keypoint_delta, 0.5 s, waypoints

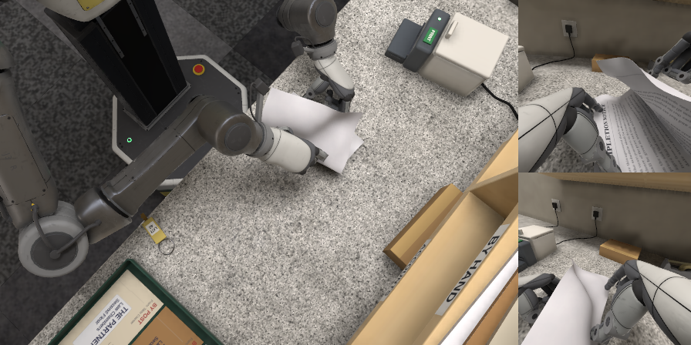R 88 854 262, 23 90 37, 83 1 -55, 49, tips 11 6 134, 16 95 136, 7 47 80, -11 43 71. L 138 938 348, -30 79 -53, -89 -4 45, 71, tips 9 8 134, 17 -111 135, 7 -47 80, -11 -43 72. Camera 953, -1 97 23, 100 1 0

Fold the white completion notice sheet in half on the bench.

R500500500497500502504500497t500500500i500500500m500500500r500500500 L500502500496500502505500499t500501500i499500500m500500500r500500500
